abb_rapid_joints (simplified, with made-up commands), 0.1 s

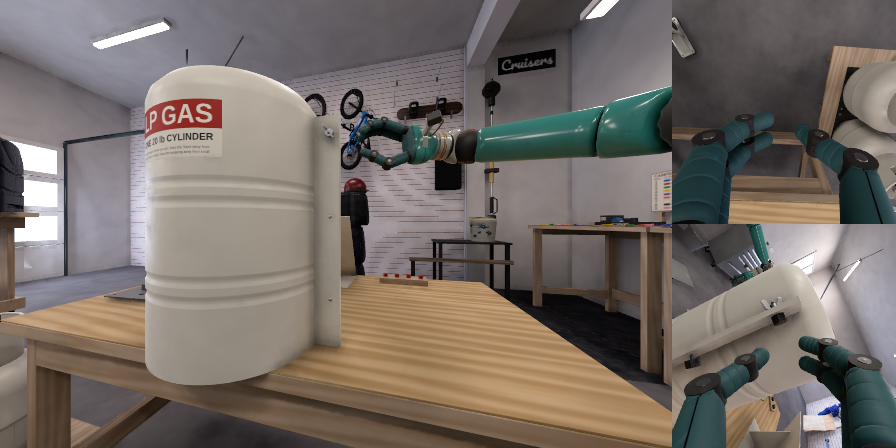R joints 108 75 -57 71 -6 67 122, 634 -148 1027, 4 100 0, 36 -1 93, 29, tips 0 -24 145, 12 23 146, -12 23 146. L joints 90 115 -71 77 112 -78 -127, 438 641 768, 2 0 -100, 39 92 1, 21, tips 0 20 145, 12 -18 146, -12 -19 147. Torso joints 260. Base. Head -9 0. Camera 172 -14 857, 99 -15 0, -15 -99 0
T_ROB_R: MoveAbsJ [107.8,74.8,-57.1,70.5,-5.8,66.9,122.5], v10, fine, tool0;
T_ROB_R: g_MoveTo 29.3;
T_ROB_R: Set_thumb [0.0,-23.6,145.3];
T_ROB_R: Set_index [11.5,22.8,146.3];
T_ROB_R: Set_middle [-11.5,22.7,146.3];
T_ROB_L: MoveAbsJ [89.7,114.5,-71.4,76.8,111.9,-78.3,-126.8], v10, fine, tool0;
T_ROB_L: g_MoveTo 21.4;
T_ROB_L: Set_thumb [0.0,19.8,145.4];
T_ROB_L: Set_index [11.5,-18.2,146.1];
T_ROB_L: Set_middle [-11.5,-19.0,146.8];
Set_torso [260.1];
Set_base [0.0,0.0,0.0];
Set_head [-8.6,0.1];

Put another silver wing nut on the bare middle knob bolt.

T_ROB_R: MoveAbsJ [107.8,74.7,-57.1,70.4,-5.8,66.9,122.5], v50, fine, tool0;
T_ROB_R: g_MoveTo 28.7;
T_ROB_R: Set_thumb [0.0,-23.5,145.4];
T_ROB_R: Set_index [11.5,23.0,146.1];
T_ROB_R: Set_middle [-11.5,22.9,146.1];
T_ROB_L: g_MoveTo 21.7;
T_ROB_L: Set_thumb [0.0,19.8,145.5];
T_ROB_L: Set_index [11.5,-18.5,146.2];
T_ROB_L: Set_middle [-11.5,-18.3,146.3];
Set_base [9.2,24.2,-3.1];
Set_head [-8.4,0.1];
